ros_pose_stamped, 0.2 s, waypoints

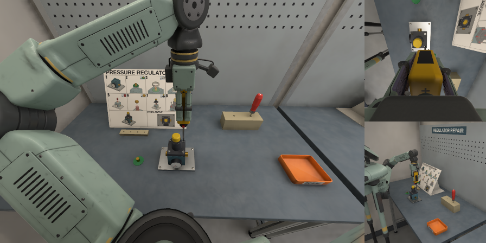R 535 -132 244, 0 0 -100, 94 -35 0, 41. Base. Camera 235 -26 484, 70 -24 -67, -32 -95 0
pose: {position: {x: 0.5350, y: -0.1321, z: 0.2443}, orientation: {x: 0.821, y: 0.571, z: 0.000, w: 0.000}}
gripper: {position: 0.0414}
base: {forward: 0.0000, left: 0.0000, turn_left: 0.000}

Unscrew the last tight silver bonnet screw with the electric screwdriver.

pose: {position: {x: 0.5352, y: -0.1321, z: 0.2403}, orientation: {x: 0.824, y: 0.567, z: 0.003, w: 0.000}}
gripper: {position: 0.0319}
base: {forward: -0.0004, left: 0.0003, turn_left: 0.000}
